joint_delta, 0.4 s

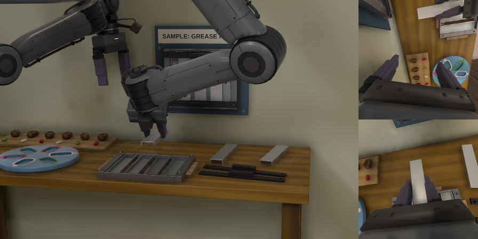R joints 7 43 -76 117 50 -58 -147, 371 -160 75, 67 1 -74, 1 -100 0, 33. L joints 20 -10 -33 94 21 -114 87, 463 -22 200, -1 -11 -99, -95 31 -3, 94. Torso joints 589. Camera -1105 -565 460, 95 22 -23, 22 -98 -2

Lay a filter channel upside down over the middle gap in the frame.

R430503420541693565371498
